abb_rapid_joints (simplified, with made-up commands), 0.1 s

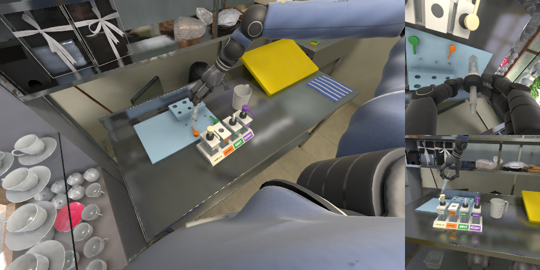R joints 111 67 -112 125 -52 11 36, 654 -244 321, 16 50 -85, -46 80 38, 34, tips 0 -29 176, 15 27 178, -15 28 178. Torso joints 850. Head -24 53. Camera 123 -38 807, 55 -23 -80, -40 -92 0
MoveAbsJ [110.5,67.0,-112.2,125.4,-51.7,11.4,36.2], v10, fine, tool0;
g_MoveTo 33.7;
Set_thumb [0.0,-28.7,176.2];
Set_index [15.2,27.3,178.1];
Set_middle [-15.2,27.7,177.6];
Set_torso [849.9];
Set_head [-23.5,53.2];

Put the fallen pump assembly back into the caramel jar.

MoveAbsJ [112.0,67.4,-112.5,124.4,-54.9,12.6,25.7], v150, fine, tool0;
g_MoveTo 18.7;
Set_thumb [0.0,-18.7,173.3];
Set_index [15.2,19.1,175.9];
Set_middle [-15.2,20.2,175.8];
